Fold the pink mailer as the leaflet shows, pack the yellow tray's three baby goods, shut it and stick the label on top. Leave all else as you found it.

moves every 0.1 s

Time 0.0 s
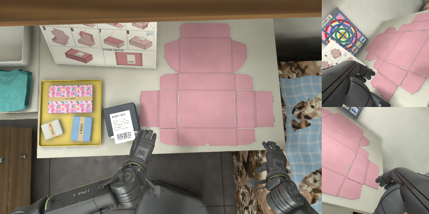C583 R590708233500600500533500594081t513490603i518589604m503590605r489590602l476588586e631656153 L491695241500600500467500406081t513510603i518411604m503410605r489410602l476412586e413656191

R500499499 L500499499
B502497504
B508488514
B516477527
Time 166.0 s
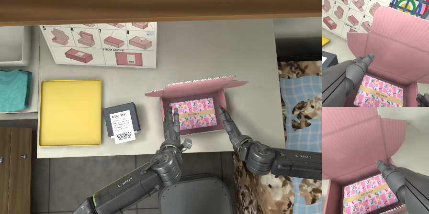C583 R546707258423564502532535588025t547587563i522620581m503629586r485621582l467603571e644660220 L524694260573564523555464424025t547413562i523380581m503371586r485378582l466395570e445651188

R509509478519472490500e519495490 L491481486515527515500
R511509479519472490500e518494490 L492481489516527516500
R512509481520472491500e516494490 L495481494517526517500
R512509483520473490500 L500481503517524518500
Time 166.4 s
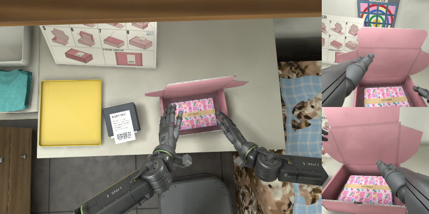C583 R550711251432573494502510600025t547587563i522620581m503629586r485621582l467603571e650659216 L521688256564575514531491406025t547413562i523380581m503371586r485378582l466395570e440646182

R512510484520474490500 L505479511517522520500
R511514487521476488500 L508479517518521521500
R508518490522478487500 L509478520519520522500
R505521492524480485500 L509477522519520522500e513481515
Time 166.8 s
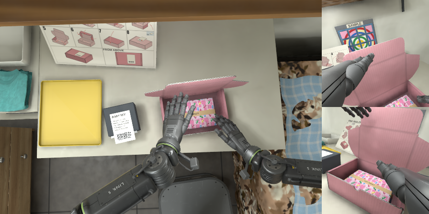C583 R554716247444583496476488596025t547587563i522620581m503629586r485621582l467603571e654659213 L523682261549586516508514401025t547413562i523380581m503371586r485378582l466395570e443640185

R503524494525482484500 L508477523519520522500e515478515
R502524496526483484500 L508477526519520521500e516478515
R502524498526483484500 L511481528519519520500e519482517
R502521499526483484500 L519495530516514516500
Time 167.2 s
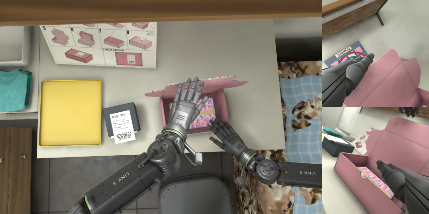C583 R555725246462591516448465578025t547587563i522620581m503629586r485621582l467603571e653662213 L526674273529592528474536410025t547413562i523380581m503371586r485378582l466395570e448633191

R502521500524484485500 L526512528513509511500
R501520500517489489500 L522521514508504505500
R501520500e494510501 L513522498505501502500
R500519499e494511500 L505521487509500501500
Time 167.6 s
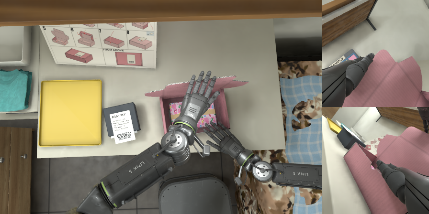C583 R556732247470591529434458563025t547587563i522620581m503629586r485621582l467603571e651667213 L532679278524591535466541415025t547413562i523380581m503371586r485378582l466395570e454637197

R500517498e495510500 L502521483514500502500
R500512498 L501522483515500501500m501503503l500501501
L501524484512500501500m501503503l500501501
Ri500499501 L501528487509499501500m500502502r500501501
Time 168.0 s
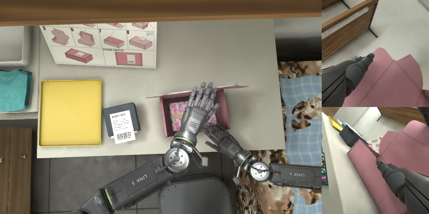C583 R556737247470591529435458563026t547587563i522621580m503629586r485621582l467603571e650669213 L533685273522583551465555424026t547413562i523379581m504369583r485376579l467393567e451650194

Ri501499502 L501532489508499501500r500503503
Ri501499502 L500536493508499501500i499501501l500505506e502534493
L499540498507500501500m500504505r500505506l500507509
Ri501497503 L499544504507500501500i499502503m500505507r500505507l500510512
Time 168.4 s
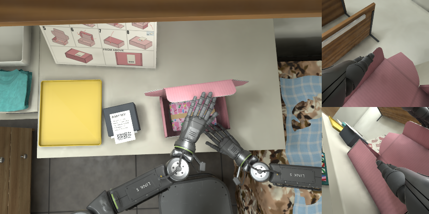C583 R556737246470591529435458563026t547587563i522622579m503629586r485621582l467603571e649669213 L533693270520575563464565434027t547413562i523379580m504367581r485375577l467393565e451663191

L499538508510500501500i499501502m500505506r500505506l500509510
Ri500497504 L498533508512499501500m500505506r500504505l500508509
Ri500497504 L498531510513499501500m500505505r500502502l500507507
L497530514512500501500m500501501r500499500l500505506e516532493
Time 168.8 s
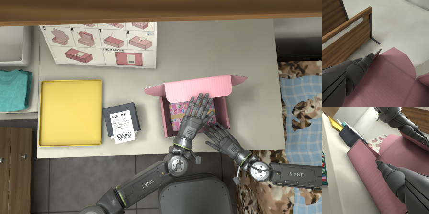C583 R556737247470591529435458563026t547587563i523622580m503629586r485621582l467603571e650669213 L533705273518565574462574444024t547413562i522380582m504373588r485380583l467399573e455676188

Ri500496504 L497527517511500501500i500500499r500498499l499505505e517527496
L497519513507500500500r500499499
Lm500499499r500499499l499502502
L499504501m500498498r500500499
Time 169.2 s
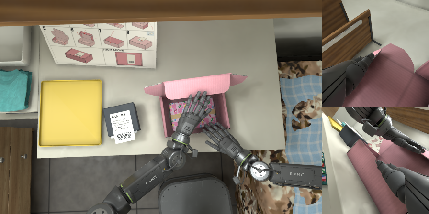C583 R556737247470591529435458563026t547587563i523621580m503629586r485621582l467603571e650669213 L532712278518557580461579453024t547413562i522380581m504373587r485379583l466399574e459684186

Lr500501500l500501501
Lr500500499l500501501
Ri500496504 L499498497498500499500
L498484485492499498500l499501500
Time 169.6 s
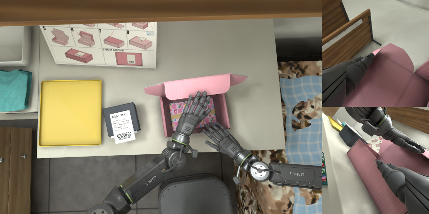C583 R556737247470591529435458563025t547587563i523621580m503629586r485621582l467603571e650669213 L532712278518557580461579452025t547413562i522380581m504371586r485379582l467398573e459684186

L496469472484499498500l499500500e474466500
Ri500497504 L490458464478498497500e466450499
R500498499 L483455463475497496500l499501501e466442497
R500489499i500496505 L474456466473495495500l499501501e467441491
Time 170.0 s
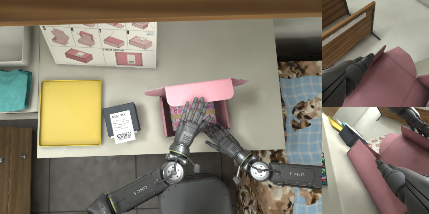C583 R556736247470591529435458563025t547587563i522620581m503629586r485621582l467603571e650669213 L528698266518575563467565432025t547413562i522380581m504371585r485378581l466398573e449669186

R501478499498501500500 L468459470472493493500l500500499e470442486
R509472496489505500500i500498502 L463466475471490490500l500499499
R518472494478510501500i500502498 L462473480470489488500
R524473494471514501500i500503496 L460478485469488487500
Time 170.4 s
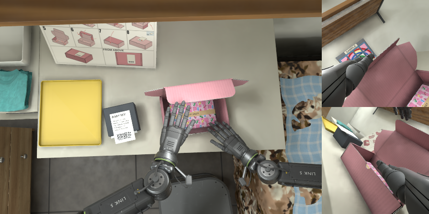C583 R559729246471594520438466571024t547587563i522618584m503629586r485621582l467603571e653661213 L517688257522589540481544412025t547413562i522380581m504371585r485378581l466397572e439651179

R525474495468516502500e512450501 L460480488469488486500
R525473498467516501500e507446502 L460479492470487485500
R525472501467516501500e506448498 L459478494470487485500e494487489
R525470505467516501500e506455494 L458478497470487485500e494483488
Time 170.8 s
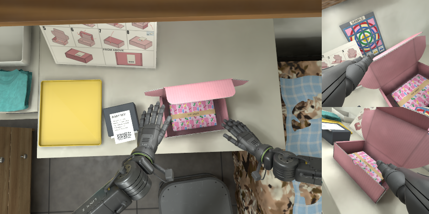C583 R569718244470594484457502590025t547587563i522620581m503629586r485621582l467603571e657644213 L501681253537593507503506400025t547413562i522380581m504371585r485378581l466397572e434642172

R524470509468517503500e509471491 L460479500471487485500e498484494
R516471517473520508500e509488491 L474486511477484482500e503490505
R508472526479525512500 L489495523483480480500e507500514
R503473534483528515500 L498502532488476480500e510504520
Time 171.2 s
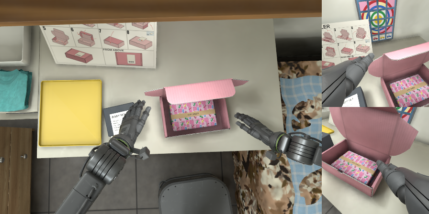C583 R574708251454582465480528594025t547587563i522620581m503629586r485621582l467603571e660637210 L493676258557581492521476405025t547413562i522380581m504371585r485378581l466397572e434639172

R503475538485530515500 L500505536489475480500e512504522
R504476539485530516500 L498506536489474480500
R506476539486531515500 L497506536489474479500
R507476540486531516500 L495506536490474479500
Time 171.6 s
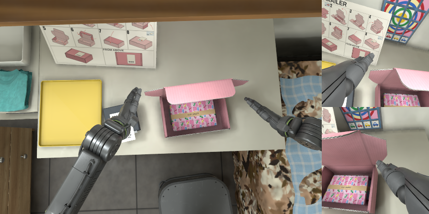C583 R574699265428564474508545589025t547587563i522620581m503629586r485621582l467603571e660637210 L492678272577564503540456420025t547413562i522380581m504371585r485378581l466397572e438640179

R509477540486530515500 L494508536491474479500
R509478543486529516500 L496513537493476480500
R507480545488527515500e489500510 L500519538498480481500
R497486549495520513500e480502517 L510527533507490485500
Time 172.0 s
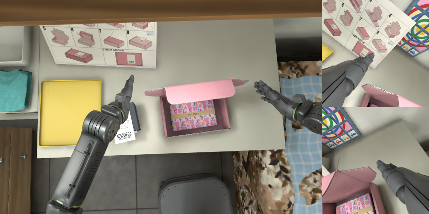C583 R576690282412546493526562574025t547587563i522620581m503629586r485621582l467603571e658637212 L492682286587544522546440435025t547413562i522380581m504371585r485378581l466397572e443645186

R485492551503511511500 L518532526515498490500
R474498550510502509500 L516525515514502495500
R470500544514497508500
R477502528512497505500 L503503500503500500500
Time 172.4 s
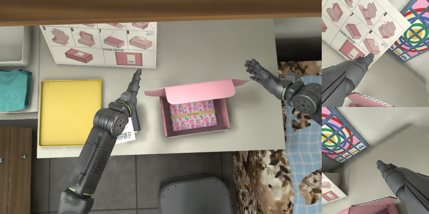C583 R567689300407536499521557579025t547587563i522620581m503629586r485621582l467603571e648643219 L496689292590535526542446427025t547413562i522380581m504371585r485378581l466397572e447654190

R489501512
hold
hold
hold
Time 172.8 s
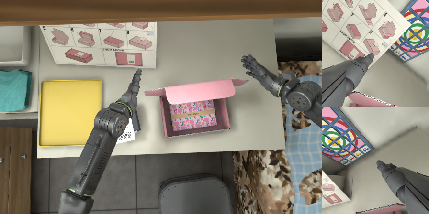C583 R566689301406535500520554582025t547587563i522620581m503629586r485621582l467603571e645646221 L496689291590535527542446427025t547413562i522380581m504371585r485378581l466397572e447654189

hold
hold
R499499498
R498499498
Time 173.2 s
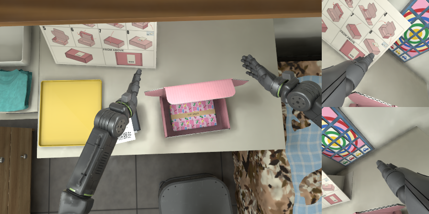C583 R565690301406535500520554582025t547587563i522620581m503629586r485621582l467603571e645646221 L496690292590535527542446427025t547413562i522380581m504371585r485378581l466397572e447654189

hold
hold
hold
R491498494503499501500 L510499495503500501500
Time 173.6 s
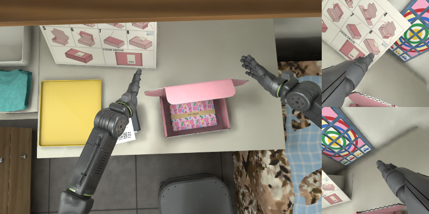C583 R565690301406535500520554582025t547587563i522620581m503629586r485621582l467603571e644646221 L496690292590535527542447427025t547413562i522380581m504371585r485378581l466397572e447654189

R482498490506499501500 L519498491506499501500
R481498489506499501500 L522498487506498501500
R486499492 L518499486e496490497
R492499494e495495504 L514500485501498499500
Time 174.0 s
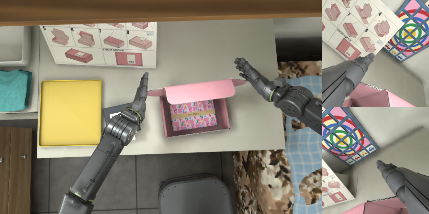C583 R559689298406534501519549585025t547587563i522620581m503629586r485621582l467603571e643644222 L503689288589534530545451425025t547413562i522380581m504371585r485378581l466397572e446652188

R495499497 L512501485
L512501485500498499500l501500500
Rl500500501 L512500484500498499500
L513500485500497498500
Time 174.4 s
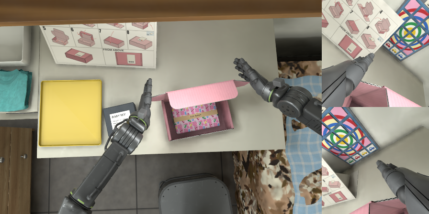C583 R559689298406534501519549585025t547587563i522620581m503629586r485621582l466604571e643643222 L506690284588534533546451426025t547413562i522380581m504371585r485378581l466395569e444649186

R498499498 L514499486500497496500
Rl500499500 L517499488500497494500
L518499489500496494500l500502503
Rl500499500 L519499491499496493500r500500501
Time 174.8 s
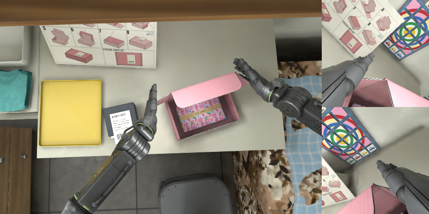C583 R559689298406534501519549585025t547587563i522620581m503629586r485621582l467602573e643643222 L511689279588530537548449429025t547413562i522380581m504371585r485378581l467395569e443652184

Rl500501499 L517499493500496493500l500503504
L515498496500496494500
R499499497 L512499497500496495500
R499500492500501500500l500501498 L510498498500496495500r500500499l499502502
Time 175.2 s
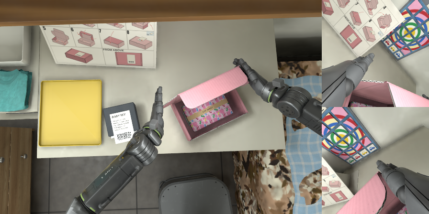C583 R558689298406534501519549585025t547587563i522620581m503629586r485621582l467603572e643643222 L515689278588524542548446431025t547413562i522380581m504371585r485378582l467397572e443656184

R498500487500502500500l500501498 L509498498500497495500r500499499e503506502
R497500482500503500500e500481499 L507498498500498496500r500500499
R495500480500502501500t501500500l500501498e502487498 Ll500502502
R493500479499502502500l500501498e503495498 L502499499l500502502
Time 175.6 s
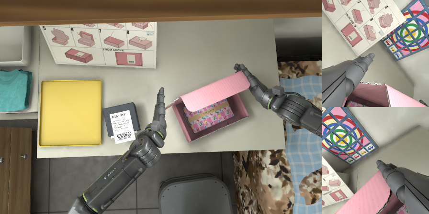C583 R558689293406534504521549584025t548587562i522620581m503629586r485621582l467604571e644637221 L517688278587522544548444432025t547413562i522380581m504371585r485379582l466397571e444657184

R491500480499503502500t499500500l500500498e506504497
R488500482499503503500l499501497e505512498
R487500484499504504500l499501497 Ll501503503
R487500485498504505500r500500501l499501497 Ll502503503
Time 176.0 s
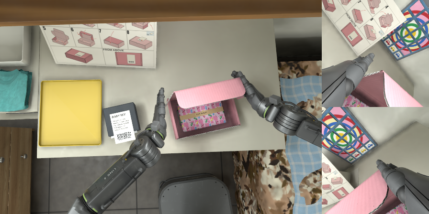C583 R555689287405531508524551583025t548587562i522620581m503629586r485622581l466605570e647640220 L517688278587522544548444432025t547413562i522380581m504371585r485378581l466398572e444657184

R487499487498505506500t498501501l499501496 Ll502503503
R485499489498505506500l499501496
R484499490498504506500r499499501l499501496 Ll501502503
R485499492498503506500r499498502l499501496e497522500 L503500500l501502503
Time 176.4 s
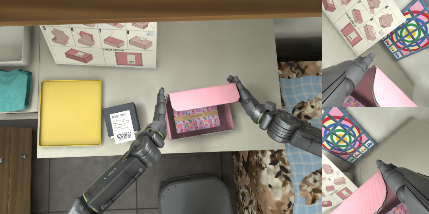C583 R551689284404526513525554580025t548587562i522620581m503629586r486624579l466606568e648647219 L517688278587522544548444432025t547413562i522380581m504371585r485378581l467397571e444657184

R487498494499503505500l499501496 L505500500
R489498495499503505500t499500500r499497503l499501495 L507500501r500501501l500502503
R490498495499502504500e496516500 L508499500r499501502
Rr500496504l499501496 Ll499502502
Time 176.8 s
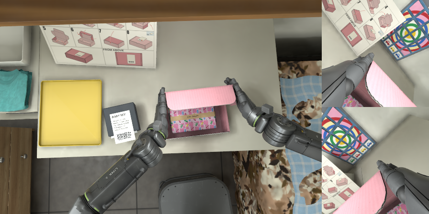C583 R548688283404523517527555579025t546587562i522620581m503629586r485625577l466607563e647653219 L518688278587522545549444433024t547412561i522380581m504370584r486374576l467396571e444658185

R493499497r499496505l499499499 Ll500504505
Rt499500500r499495505l500498505 L505500500l499502502
Rr499494506l501497507 Lt500501502m500502502r499506508
Rr500494506l501497507 Lr499507508
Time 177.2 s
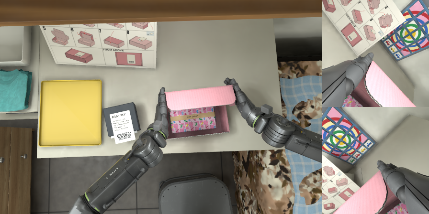C583 R548688283404523517528556578025t546587562i522620581m503629586r485626577l465607565e647654219 L518688278587522545549444433024t546412561i522380581m504370584r485374576l467398573e444658185

Rt501500500r500493507 Lr499508510l499501500
Rr500493506l501497504 Lm499502502r499509510
Rr500494506l502495506 Lt501502502m499502502r499508509l499500499
R495500497r499494505 L506500498501502498500m500502503r499510511l499500499
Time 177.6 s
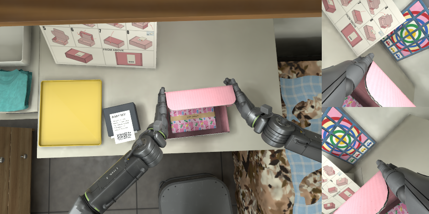C583 R548688283404523517528556578025t547587562i522620581m503629586r485625577l465606567e647654219 L518688278586523545549445433024t546412562i522380581m503372586r485375577l467398574e444658185

R496502492504499503500r499494505 L507502492505503499500t500501502r499509510l499500498
R496505485509500503500t499500501r499493506e504532490 L508505485509504500500l499500498
R496507480512500503500r499493507l502496505e505543485 L508508480512505501500m500500501r499510511l499500497e497529484
R497509478513500503500r498493508l503496505e504546482 L509510478512506501500t500501501l499499496e498535481
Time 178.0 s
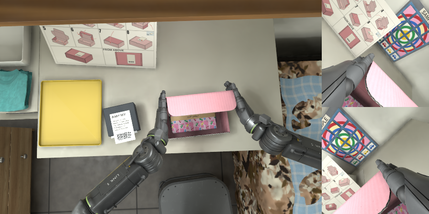C583 R548690278404521520528547584026t549587562i522620581m504629585r486624576l465604570e649662216 L518690274587521545549454426025t547413563i522380581m504371586r485376579l466397572e443663181

R497512477512499502500t497501501r498492509l503496506e503542481 L509514478511505502500t501501501m499500500r500510511e501537480
R496515476510498501500r498492510l503496506e502540480 L510517477510505502500m500502502r500511512l499498496e503537480
R496518476509497500500t497501501l502495506e500538479 L511521478509504502500r499512513l499500500e505536479
R495522476508498500500m500499502r496491511l502496505e498538478 L512524479508503503500t499501502m499501501e507535480
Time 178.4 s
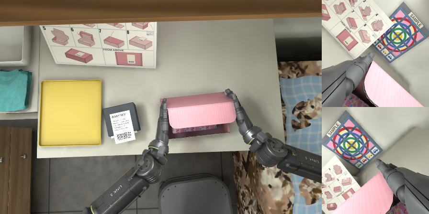C583 R549693272405520523529535589026t550586562i522620581m504629585r488625577l467603572e651675209 L519694267587520545549465420024t548413561i522380581m505371586r489376579l466396568e443675173

R494525478508498499500e495539477 L512527481507503503500r496513513l500501502e510535481
R494528480507498499500m499498502r495490511l501496504e493539475 L512529484507503503500r494513513l500501502e513536480
R493530482507498500500t495501501e491540473 L513531487507503503500t499502504m498501501r495513512l500501502e515534481
R494529486506498501500t495501501m498496504r493489512e490537473 L512530490506503503500t499502504r494513512l500500501
